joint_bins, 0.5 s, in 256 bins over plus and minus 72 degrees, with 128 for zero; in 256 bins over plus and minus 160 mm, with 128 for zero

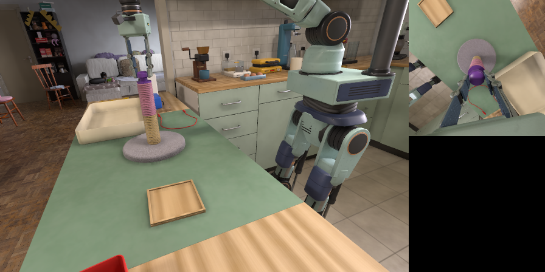R joints 6 56 -11 40 9 85 92, 688 -113 315, 0 -1 -100, 97 -26 0, 40. Torso joints 443. Base. Camera 627 731 409, -17 -90 -41, -98 21 -5

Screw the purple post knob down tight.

123 130 112 127 142 130 227 52 128 128 128 128
